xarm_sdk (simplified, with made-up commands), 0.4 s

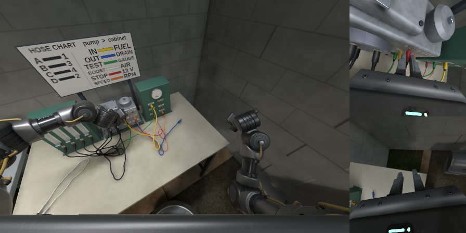R 546 -338 187, 57 -23 -79, -60 -77 -21, 25. L 620 324 160, 67 1 -74, 46 -79 41, 11. Base. Head 0 48. Camera 128 -1 717, 67 0 -74, 0 -100 0
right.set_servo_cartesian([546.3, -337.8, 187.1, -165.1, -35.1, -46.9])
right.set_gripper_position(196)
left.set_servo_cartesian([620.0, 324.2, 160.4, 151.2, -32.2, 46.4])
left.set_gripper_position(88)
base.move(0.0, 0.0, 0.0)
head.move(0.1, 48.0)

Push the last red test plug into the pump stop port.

right.set_servo_cartesian([547.0, -337.4, 186.5, -165.2, -35.1, -46.8])
left.set_servo_cartesian([632.3, 331.1, 159.7, 150.6, -34.5, 47.9])
left.set_gripper_position(3)
base.move(0.1, 0.0, 0.0)
